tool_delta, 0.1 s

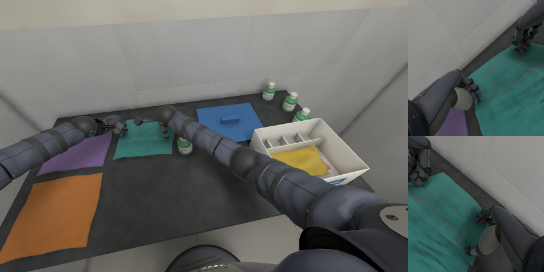R -180 589 521, -6 100 0, -25 -1 97, 66, tips 15 6 125, 21 87 126, 4 87 125, -13 88 122, -27 90 109. L -364 576 496, 5 99 12, 1 12 -99, 0, tips 15 -42 123, 21 -54 125, 4 -52 125, -12 -52 122, -27 -54 110. Base. Head -15 50. Camera 606, 0 77 64, 100 0 0

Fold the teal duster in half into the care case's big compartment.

R500500497500500500501t500500499i500500500m500500500r500500500l499500500 L500500500498500500515t500510501i500492501m500490501r500493500l499491500 B500500500
